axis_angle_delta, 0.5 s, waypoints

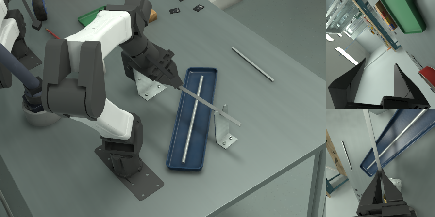R 260 -244 92, 43 1 -90, -90 -8 -43, 7. L 256 303 137, 99 -13 -10, 5 80 -60, 75. Camera -238 -1011 886, 37 63 -69, 79 -60 -12

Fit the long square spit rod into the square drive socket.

right position: -0.2 1.4 0.0; rotation: -0.52 -0.81 -0.27 1.1; gripper: 0.0
left position: 0.0 0.0 0.0
